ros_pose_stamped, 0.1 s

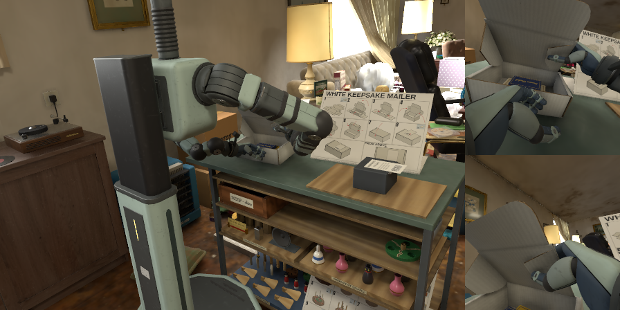R 556 -14 862, 11 95 -30, 84 8 54, 5, tips 11 29 103, 18 46 104, 5 47 104, -10 50 101. L 435 -24 770, 39 -79 -48, -90 -44 1, 44, tips 13 -11 104, 18 -68 105, 3 -68 106, -11 -68 102. Base. Camera -615 -872 1283, 67 65 -35, 67 -74 -9
right_pose: {position: {x: 0.5562, y: -0.0138, z: 0.8618}, orientation: {x: -0.417, y: -0.691, z: -0.537, w: 0.246}}
right_gripper: {position: 0.0045}
right_thumb: {thumb_x: 0.0114, thumb_y: 0.0295, thumb_z: 0.1032}
right_index: {index_x: 0.0184, index_y: 0.0458, index_z: 0.1041}
right_middle: {middle_x: 0.0047, middle_y: 0.0473, middle_z: 0.1043}
right_ring: {ring_x: -0.0097, ring_y: 0.0503, ring_z: 0.1007}
left_pose: {position: {x: 0.4354, y: -0.0245, z: 0.7701}, orientation: {x: 0.732, y: -0.453, z: 0.431, w: 0.270}}
left_gripper: {position: 0.0444}
left_thumb: {thumb_x: 0.0126, thumb_y: -0.0108, thumb_z: 0.1041}
left_index: {index_x: 0.0176, index_y: -0.0676, index_z: 0.1050}
left_middle: {middle_x: 0.0035, middle_y: -0.0680, middle_z: 0.1057}
left_ring: {ring_x: -0.0106, ring_y: -0.0679, ring_z: 0.1023}
base: {forward: 0.0000, left: 0.0000, turn_left: 0.000}

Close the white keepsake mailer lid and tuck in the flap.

right_pose: {position: {x: 0.5466, y: -0.0141, z: 0.8542}, orientation: {x: -0.392, y: -0.699, z: -0.557, w: 0.218}}
right_gripper: {position: 0.0000}
right_thumb: {thumb_x: 0.0149, thumb_y: 0.0482, thumb_z: 0.0962}
right_index: {index_x: 0.0163, index_y: 0.0325, index_z: 0.0981}
right_middle: {middle_x: 0.0036, middle_y: 0.0367, middle_z: 0.0994}
right_ring: {ring_x: -0.0097, ring_y: 0.0499, ring_z: 0.1006}
left_pose: {position: {x: 0.4362, y: -0.0245, z: 0.7708}, orientation: {x: 0.731, y: -0.455, z: 0.431, w: 0.271}}
left_gripper: {position: 0.0452}
left_thumb: {thumb_x: 0.0125, thumb_y: -0.0109, thumb_z: 0.1041}
left_index: {index_x: 0.0178, index_y: -0.0675, index_z: 0.1049}
left_middle: {middle_x: 0.0041, middle_y: -0.0700, middle_z: 0.1060}
left_ring: {ring_x: -0.0105, ring_y: -0.0681, ring_z: 0.1024}
